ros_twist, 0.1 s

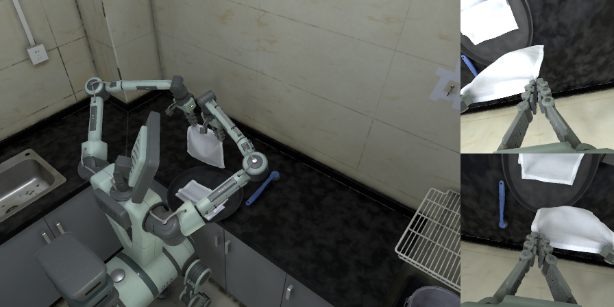R 563 0 1008, 29 1 -96, -1 100 0, 3. L 562 165 1006, 28 0 -96, -1 100 0, 3. Camera -327 -827 2027, 56 48 -68, 65 -76 -1

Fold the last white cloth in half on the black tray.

right_twist: {linear: {x: 0.001, y: -0.140, z: -0.042}, angular: {x: 0.00, y: 0.00, z: 0.00}}
right_gripper: {position: 0.004}
left_twist: {linear: {x: -0.001, y: -0.135, z: -0.041}, angular: {x: 0.01, y: 0.07, z: 0.00}}
left_gripper: {position: 0.000}
